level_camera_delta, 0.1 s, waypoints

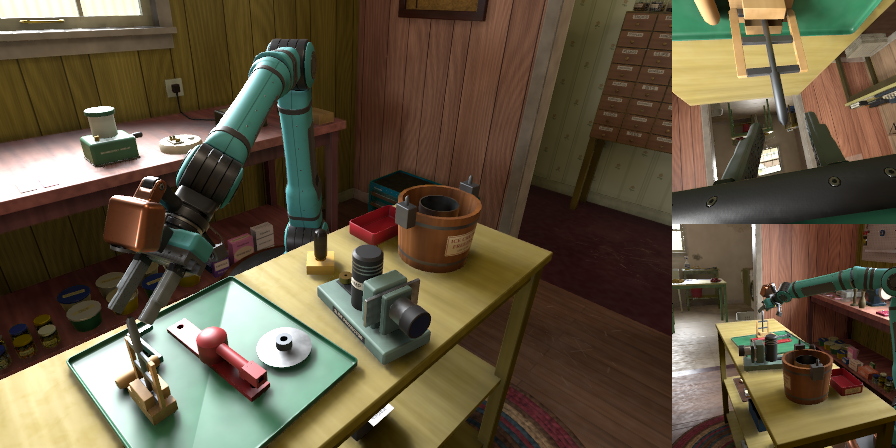R -272 376 453, -34 56 -75, 91 0 -41, 46. Camera 556, 0 47 88, 100 -1 0

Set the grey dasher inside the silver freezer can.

R494530488500499500500
